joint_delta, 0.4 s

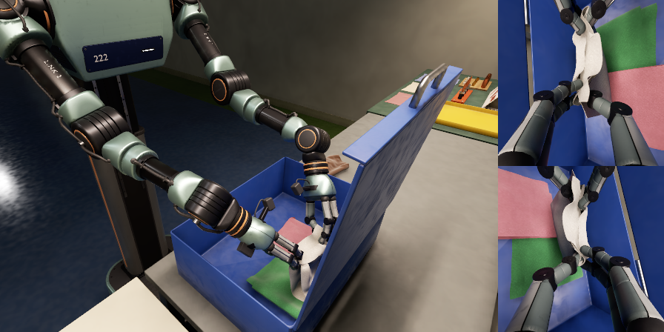R joints 36 -11 47 25 -47 -10, 719 -17 941, 55 49 -68, 81 -12 57, 0, tips 0 -4 146, 12 7 148, -12 5 147. L joints 43 -5 41 25 -54 -22, 735 89 942, 48 -42 -77, -81 12 -57, 0, tips 0 7 146, 12 -5 148, -12 -6 147. Torso joints 852. Base. Camera 936 -404 1458, -56 63 -54, 74 67 0

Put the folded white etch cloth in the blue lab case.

R479500530495481500500t500532477i500474485m500475486 L466495555475476530500t500468478i500527484m500525486 B500500500
